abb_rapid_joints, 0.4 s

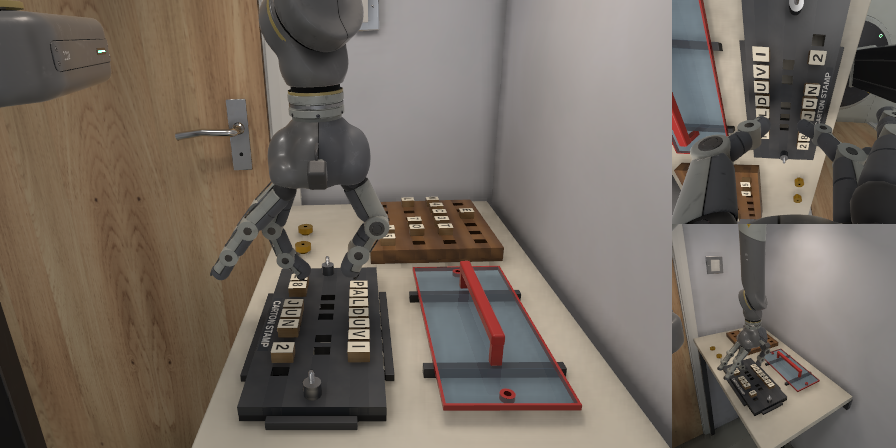R joints 18 40 9 135 -46 8 -137, 412 -44 93, 1 2 -100, -98 20 0, 36, tips 0 -30 176, 30 120 161, 0 28 178, -30 120 161. Torso joints 950. Camera 347 -590 354, 13 92 -36, 99 -16 -4
MoveAbsJ [17.5,40.4,9.5,134.9,-45.9,7.8,-137.1], vmax, fine, tool0;
g_MoveTo 35.5;
Set_thumb [0.0,-30.5,175.7];
Set_index [30.3,119.5,161.0];
Set_middle [0.0,28.3,177.7];
Set_ring [-30.3,119.9,160.9];
Set_torso [950.0];

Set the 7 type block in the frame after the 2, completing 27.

MoveAbsJ [9.0,44.3,16.7,123.0,-43.3,19.8,-133.8], vmax, fine, tool0;
g_MoveTo 28.9;
Set_thumb [0.0,-27.7,175.2];
Set_index [30.3,124.0,157.6];
Set_middle [0.0,24.6,177.2];
Set_ring [-30.3,124.3,157.4];
